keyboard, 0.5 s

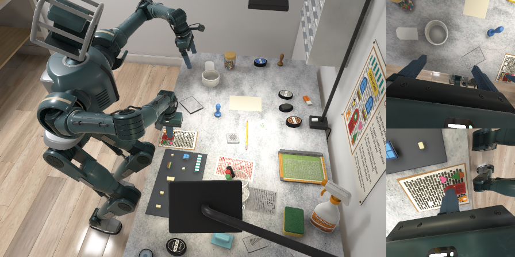R -117 1063 953, 0 100 0, -99 0 14, 0. L -22 903 1284, 27 96 -5, -17 0 -98, 110. Base. Camera 1086, -1 73 68, 100 2 0

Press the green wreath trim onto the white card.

R> d10 r43 s12 z31
